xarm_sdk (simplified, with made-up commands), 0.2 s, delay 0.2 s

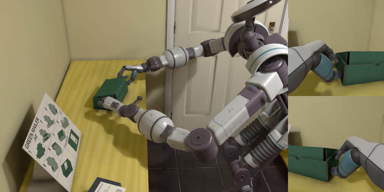R 787 -368 851, 56 49 -67, 83 -27 49, 17, tips 21 32 153, 23 85 155, 9 54 93. L 868 -104 847, 23 -73 -64, -86 15 -48, 30, tips 21 -33 153, 30 -84 154, 6 -83 155. Base. Camera 765 1513 1902, -5 -85 -52, -100 7 -1
right.set_servo_cartesian([787.3, -367.9, 850.6, 143.6, -34.1, 94.3])
right.set_gripper_position(119)
right.move_thumb(20.8, 32.2, 153.3)
right.move_index(22.6, 84.6, 154.7)
right.move_middle(8.9, 54.0, 93.2)
left.set_servo_cartesian([867.8, -104.3, 847.3, -142.9, -36.5, -124.0])
left.set_gripper_position(217)
left.move_thumb(21.1, -32.6, 153.0)
left.move_index(29.7, -83.8, 154.4)
left.move_middle(5.9, -83.0, 154.6)
base.move(0.0, 0.0, 0.0)

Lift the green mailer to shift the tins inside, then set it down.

right.set_servo_cartesian([786.6, -367.1, 848.0, 142.6, -34.3, 91.1])
right.set_gripper_position(109)
right.move_thumb(23.3, 31.8, 153.5)
right.move_index(22.3, 82.9, 154.4)
right.move_middle(8.8, 54.0, 93.3)
left.set_servo_cartesian([865.6, -105.7, 844.6, -142.7, -36.3, -120.6])
left.set_gripper_position(214)
left.move_thumb(21.2, -32.6, 153.0)
left.move_index(30.6, -82.4, 154.7)
left.move_middle(5.9, -83.1, 154.6)
base.move(0.1, 0.1, 0.0)
